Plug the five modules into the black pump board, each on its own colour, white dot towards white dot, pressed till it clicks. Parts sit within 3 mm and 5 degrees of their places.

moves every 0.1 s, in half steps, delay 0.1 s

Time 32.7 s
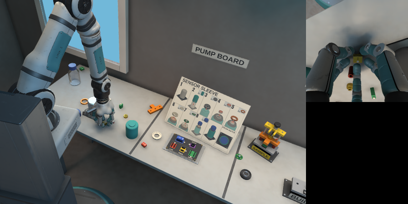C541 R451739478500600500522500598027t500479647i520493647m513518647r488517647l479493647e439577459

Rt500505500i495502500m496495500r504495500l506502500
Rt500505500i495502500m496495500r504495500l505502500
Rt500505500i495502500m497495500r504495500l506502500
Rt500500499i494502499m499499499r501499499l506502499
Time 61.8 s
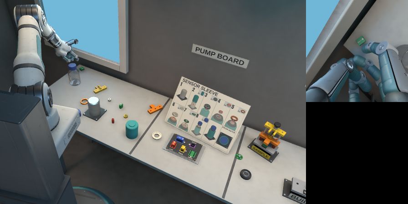C541 R387720592535587535439550438015t500528600i528491647m505493632r495492631l472491647e386608488

hold
hold
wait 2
R509506500499500502500t500500499m491498494r508498494
R519516506498498503500
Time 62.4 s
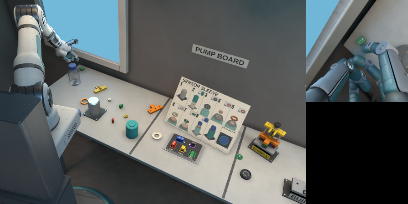C541 R387720593535587535439549438015t500528599i528491647m505493632r495491631l472491647e386608488

R528526511494498506500t500501500
R531536511493498508500t500500501m492498494
R529542510494498506500
R525544509495498504500t500500501
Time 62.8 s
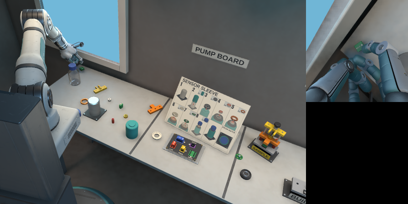C541 R393728595530590531438543435017t500528600i528491647m506492631r495491630l472491647e391615492

R516542504498498503500
R511538501499498502500t500500499
R506528501t500500498
R504522498
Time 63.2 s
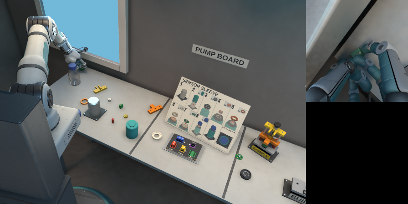C541 R396737597529591530438541433017t500528599i528491647m506492631r495491630l472491647e392623494

R502516497
R500512496
R501504498t500500501
R501500498t500500502
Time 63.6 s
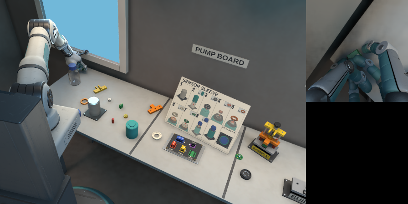C541 R396740596529591530438541433017t500528598i528491647m506492631r495491630l472491647e392625494

hold
hold
Ri496501500l504502500
Rt500500498
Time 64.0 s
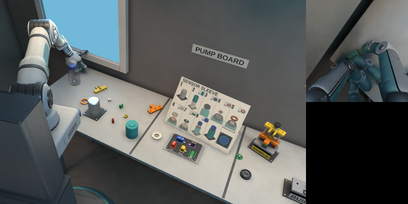C541 R396741596529591530438541433017t500528600i527492647m506492631r495491630l473491647e392625494

Ri492502497l508503497
Ri492502496l508503496
Ri492503496l508503496
Ri493502496l508502496
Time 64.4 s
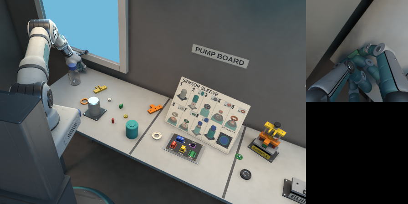C541 R396741596529591530438541433017t500528598i519494644m506492631r495491630l481495644e392625494

Rt500500501i492502496l508502496
Rt500500502l508501496
hold
hold
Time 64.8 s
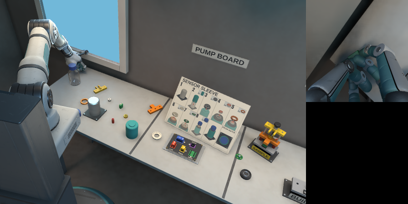C541 R396740596529591530438541433017t500528600i519495643m506492631r495491630l481495644e392625494

R499482497
R499466497t500500498
R497446494
R493432492
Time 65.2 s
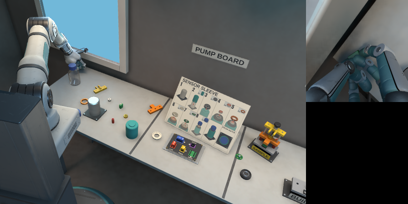C541 R395734596529591530438542433017t500528599i519495643m506492631r495491630l481495644e392620493

R489414491
R484402488
R482394487
R486394485
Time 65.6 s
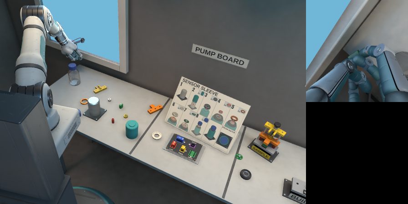C541 R392714594529591531438542433017t500528598i519495643m506492631r495491630l481495644e391605488

R498400471499502502500
R514412455499506502500
R540434438500510500500
R558460425498512499500
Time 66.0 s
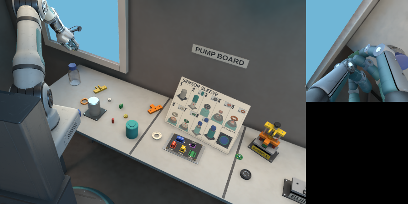C541 R395695585529591530435542436017t500528598i519495643m506492631r495491630l481495644e393589478

R569480419498514499500
R573492420500516500500
R574500418500516500500
R573504420498516499500
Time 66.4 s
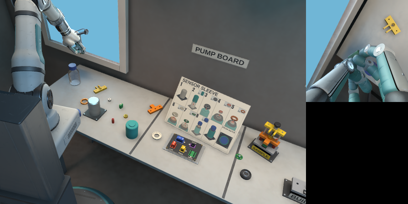C541 R411693567532591526429542443017t500528598i519495643m506492631r495491630l481495644e400577468

R575506421498516499500
R575506421500516500500
R573506420500516500500
R573504420500516500500
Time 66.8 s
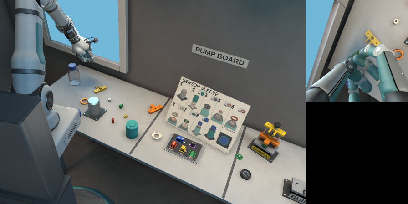C541 R427694550535591522422541453017t500528598i519495643m506492631r495491630l481495644e406570460

R575504421498516499500
R575506421498518499500
R573506420500518500500
R573504420500516500500
